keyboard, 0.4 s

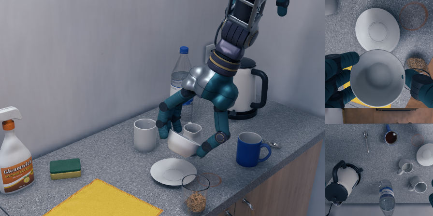R 316 355 1356, 0 100 0, -71 0 -71, 202, tips 0 -119 232, 37 116 235, 0 116 235, -37 116 235. L 85 658 1111, -35 94 3, 78 31 -54, 95, tips 0 59 231, 37 -48 234, 0 -64 235, -37 -53 234. Camera 840, 1 45 89, 100 -2 0

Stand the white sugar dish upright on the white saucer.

L> a15 f36 w32 i10 q3 l12 x15
